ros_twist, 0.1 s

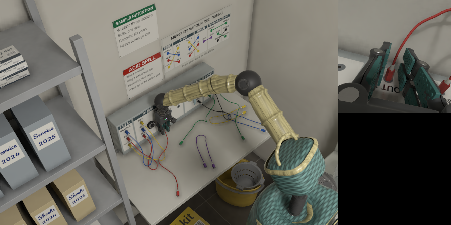R 915 -110 70, 9 -1 -100, 7 100 0, 25. Base. Camera -166 687 1539, 56 -44 -71, -67 -74 -7

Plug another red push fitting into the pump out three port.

twist: {linear: {x: 0.000, y: 0.000, z: 0.000}, angular: {x: 0.00, y: 0.00, z: 0.00}}
gripper: {position: 0.026}
cmd_vel: {linear: {x: 0.000, y: 0.000}, angular: {z: 0.00}}
